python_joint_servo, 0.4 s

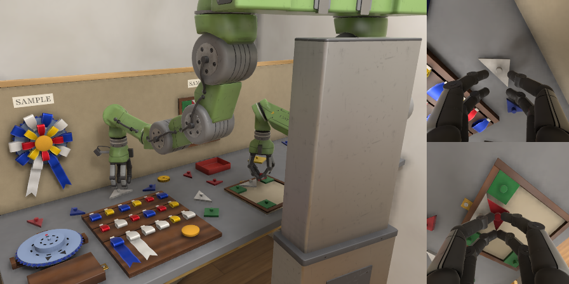R joints -12 -39 79 59 137 123 -79, 411 -127 916, 0 0 -100, -66 -75 0, 8, tips 18 -12 146, 18 12 146, -18 4 146, -18 -7 146. L joints 20 19 34 43 140 119 -85, 570 375 909, 0 0 -100, 91 -42 0, 32, tips 19 24 146, 18 -24 147, -18 -23 147, -18 24 146. Torso joints 806. Base. Camera -634 553 1452, 86 -40 -31, -41 -91 0
right.servo_j([-0.213, -0.684, 1.381, 1.033, 2.394, 2.148, -1.384])
right.gripper.move(0.008)
right.move_thumb(0.018, -0.012, 0.146)
right.move_index(0.018, 0.012, 0.146)
right.move_middle(-0.018, 0.004, 0.146)
right.move_ring(-0.018, -0.007, 0.146)
left.servo_j([0.347, 0.336, 0.596, 0.755, 2.436, 2.077, -1.483])
left.gripper.move(0.032)
left.move_thumb(0.019, 0.024, 0.146)
left.move_index(0.018, -0.024, 0.147)
left.move_middle(-0.018, -0.023, 0.147)
left.move_ring(-0.018, 0.024, 0.146)
torso.move(0.806)
base.move(0.000, 0.000, 0.000)

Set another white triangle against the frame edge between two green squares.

right.servo_j([-0.208, -0.683, 1.380, 1.032, 2.396, 2.146, -1.387])
right.gripper.move(0.000)
right.move_thumb(0.019, -0.002, 0.142)
right.move_index(0.018, -0.002, 0.139)
right.move_middle(-0.018, -0.012, 0.138)
right.move_ring(-0.018, 0.008, 0.139)
left.servo_j([0.343, 0.333, 0.599, 0.759, 2.434, 2.080, -1.480])
left.move_index(0.018, -0.024, 0.146)
left.move_middle(-0.018, -0.024, 0.147)
left.move_ring(-0.018, 0.023, 0.147)
